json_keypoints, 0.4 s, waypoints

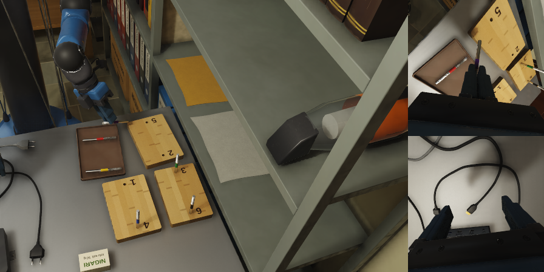R 558 -162 99, 0 0 -100, 0 100 0, 94. L 468 199 93, 29 36 -89, 75 49 44, 7. Camera 1306 -16 1035, -55 36 -76, 42 90 12
{"right": {"points": [558.1, -162.0, 219.4, 558.1, -219.0, 99.4, 558.0, -105.0, 99.4]}, "left": {"points": [433.3, 155.8, 199.9, 478.0, 205.1, 99.1, 458.0, 192.0, 87.3]}}

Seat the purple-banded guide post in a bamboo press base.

{"right": {"points": [557.9, -162.1, 219.4, 557.9, -219.1, 99.4, 557.9, -105.1, 99.4]}, "left": {"points": [405.4, 214.9, 211.8, 460.6, 255.7, 112.8, 452.0, 240.2, 103.6]}}
